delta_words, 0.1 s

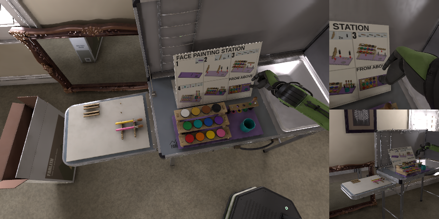R 411 745 473, -39 88 29, 38 -13 91, 11, tips 15 28 124, 15 65 125, 7 44 74, -10 41 66. Base. Camera 1691, -2 91 41, 100 2 0

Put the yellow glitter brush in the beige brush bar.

R right 0 tipaway 0t500499500i500501500m500500500r500500499 B503500500
